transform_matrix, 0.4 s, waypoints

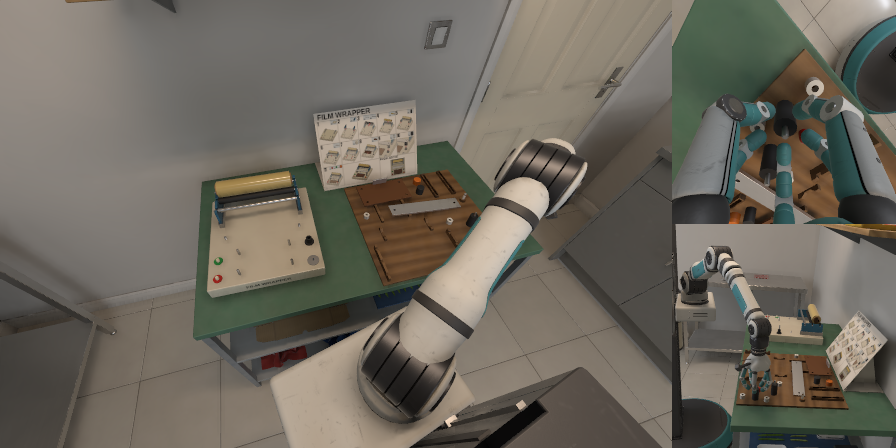R 293 -622 70, 0 0 -100, 37 93 0, 41, tips 0 -29 147, 27 -9 146, 17 23 146, -17 23 146, -28 -9 146. Base. Camera 9 148 819, 57 -29 -77, -45 -89 0
matrix: -0.929 0.371 -0.004 0.293 0.371 0.929 0.004 -0.622 0.005 0.002 -1.000 0.070; gripper: 0.041; thumb: 0.000 -0.029 0.147; index: 0.027 -0.009 0.146; middle: 0.017 0.023 0.146; ring: -0.017 0.023 0.146; little: -0.028 -0.009 0.146
base: 0.000 0.000 0.000

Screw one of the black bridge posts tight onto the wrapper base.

matrix: -0.929 0.371 -0.003 0.293 0.371 0.929 0.003 -0.621 0.004 0.001 -1.000 0.053; index: 0.028 -0.009 0.147; middle: 0.017 0.023 0.147; ring: -0.017 0.023 0.147; little: -0.028 -0.009 0.147
